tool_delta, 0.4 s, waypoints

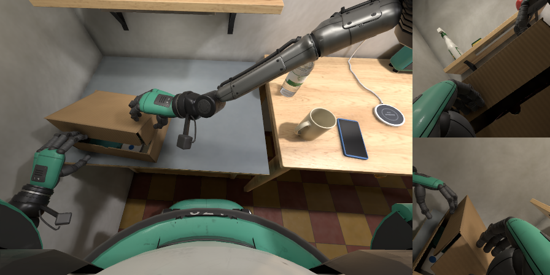R -175 391 255, -49 87 10, -84 -50 24, 42, tips 15 18 125, 21 75 126, 4 75 125, -12 76 122, -28 78 109. L -380 448 194, 13 64 75, -11 77 -63, 58, tips 15 -10 124, 21 -83 125, 4 -84 125, -12 -84 121, -27 -86 110. Base. Head 0 55. Camera 545, 0 89 46, 100 0 0

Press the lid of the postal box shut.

R503496506500500500499t500501500i500499500m500500500r500500500l500500500 L500508507500499499501t500500500i500498501m500500500r500500500l500500500
